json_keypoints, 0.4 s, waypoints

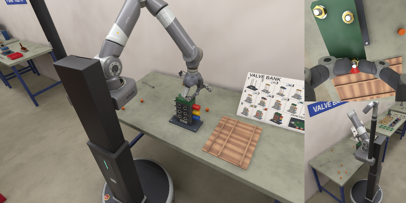R 342 -341 207, 0 0 -100, 93 -37 0, 8, tips 0 -17 158, 30 125 157, 0 14 160, -30 125 157. Base. Camera -505 -676 860, 65 49 -59, 53 -84 -12
{"arm": {"points": [342.1, -340.7, 326.7, 329.3, -335.8, 206.7, 355.0, -346.1, 206.7], "thumb": [0.0, -17.3, 157.7], "index": [30.3, 124.6, 156.8], "middle": [0.0, 13.7, 159.7], "ring": [-30.3, 124.8, 156.7]}, "base": [0.0, 0.0, 0.000]}

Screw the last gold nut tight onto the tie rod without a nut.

{"arm": {"points": [342.5, -340.7, 326.6, 333.2, -337.2, 206.6, 351.8, -344.7, 206.6], "thumb": [0.0, -15.9, 156.9], "index": [30.3, 120.6, 160.8], "middle": [0.0, 9.1, 157.8], "ring": [-30.3, 120.8, 160.7]}, "base": [0.1, 0.0, 0.000]}
